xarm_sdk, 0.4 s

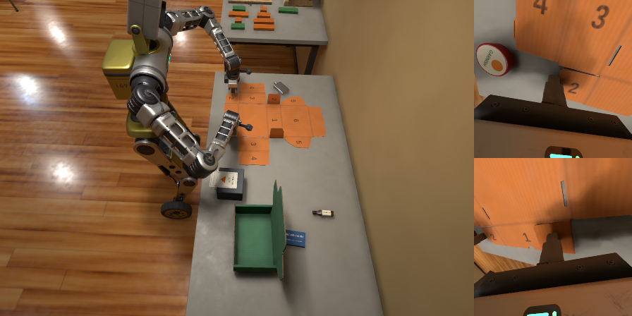R 354 -41 20, 1 42 -91, -3 -91 -42, 0. L 363 238 19, 0 12 -99, -3 -99 -12, 0. Base. Camera 348 -908 1117, 2 54 -84, 100 -2 1
right.set_servo_cartesian([354.0, -40.6, 20.2, -155.3, 0.0, -1.7])
right.set_gripper_position(0)
left.set_servo_cartesian([362.9, 237.7, 19.0, -172.8, 0.1, -1.6])
left.set_gripper_position(0)
base.move(0.0, 0.0, 0.0)

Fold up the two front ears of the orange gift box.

right.set_servo_cartesian([353.9, -39.3, 16.2, -155.2, 0.1, -1.7])
right.set_gripper_position(1)
left.set_servo_cartesian([362.3, 208.4, 60.9, -184.7, 0.1, -2.0])
left.set_gripper_position(2)
base.move(0.0, 0.1, 0.0)
